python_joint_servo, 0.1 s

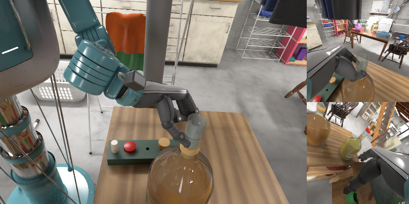R joints 50 40 -61 136 29 -103 72, 385 -140 335, 0 0 -100, 100 0 0, 96, tips 15 -12 123, 21 106 124, 4 106 125. L joints 36 2 -36 88 -34 -101 127, 578 178 317, 70 0 -71, 0 -100 0, 16, tips 19 -25 124, 15 -68 125, 7 -45 62. Torso joints 475. Base. Camera 682 -91 622, -46 61 -64, 76 65 7
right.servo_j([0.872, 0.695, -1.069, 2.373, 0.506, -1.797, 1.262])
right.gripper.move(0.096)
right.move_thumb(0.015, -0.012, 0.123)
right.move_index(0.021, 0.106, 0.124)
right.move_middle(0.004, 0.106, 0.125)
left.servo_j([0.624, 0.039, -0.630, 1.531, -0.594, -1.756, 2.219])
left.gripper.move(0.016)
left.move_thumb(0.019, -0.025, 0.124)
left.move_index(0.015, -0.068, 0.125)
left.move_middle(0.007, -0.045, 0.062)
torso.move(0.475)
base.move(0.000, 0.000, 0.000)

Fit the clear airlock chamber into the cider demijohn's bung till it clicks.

left.servo_j([0.618, 0.039, -0.631, 1.524, -0.596, -1.746, 2.227])
left.gripper.move(0.002)
left.move_thumb(0.022, -0.065, 0.106)
left.move_index(0.023, -0.029, 0.106)
